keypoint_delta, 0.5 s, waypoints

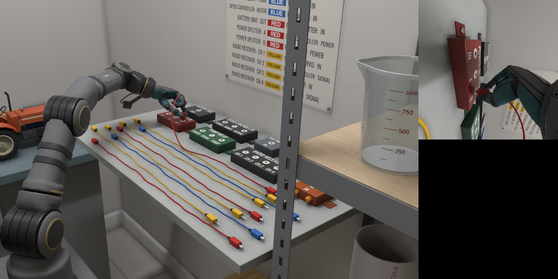R -82 464 1297, 62 68 -39, 64 -14 76, 0, tips 9 31 103, 13 49 105, 6 37 57. Base. Camera 511, 0 39 92, 100 0 0

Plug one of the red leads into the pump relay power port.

R499513499500500499500500499t507524489i506473486m500500497 B500500500
